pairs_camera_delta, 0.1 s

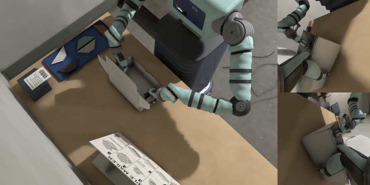R -101 -109 1547, -28 63 73, 66 68 -33, 11, tips 12 27 104, 17 50 104, 4 51 104. L 60 47 1478, -22 65 73, 61 67 -42, 11, tips 10 -33 104, 17 -58 105, 3 -57 104. Base. Camera 2194, 1 -40 -92

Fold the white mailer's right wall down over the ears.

R: position x=+0 y=+0 z=+0 rotation rx=-0.1 ry=-0.1 rz=+0.0 grip=+24 thumb thumb_x=+1 thumb_y=-14 thumb_z=+1 index index_x=+0 index_y=+15 index_z=+1 middle middle_x=+0 middle_y=+14 middle_z=+1 | L: position x=+0 y=+0 z=+0 rotation rx=+0.0 ry=-0.1 rz=+0.1 grip=+28 thumb thumb_x=+1 thumb_y=+20 thumb_z=+0 index index_x=+0 index_y=-14 index_z=+0 middle middle_x=+0 middle_y=-14 middle_z=+1 | base forward=+0 left=+0 turn_left=+0.0
